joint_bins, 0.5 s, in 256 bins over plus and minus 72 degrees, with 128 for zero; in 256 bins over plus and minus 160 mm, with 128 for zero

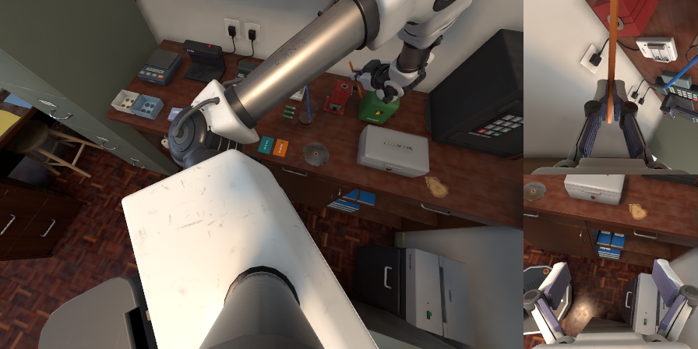R joints 166 63 121 -23 -23 112, 507 -329 321, 46 62 -63, 83 -55 7, 96. L joints 122 -3 88 -79 -52 -8, 663 394 237, 25 78 -58, -88 -5 -46, 6. Torso joints 781. Camera 83 47 707, 17 32 -93, 88 -47 0

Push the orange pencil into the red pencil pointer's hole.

128 128 128 128 128 128 255 127 131 139 80 116 122 0 128
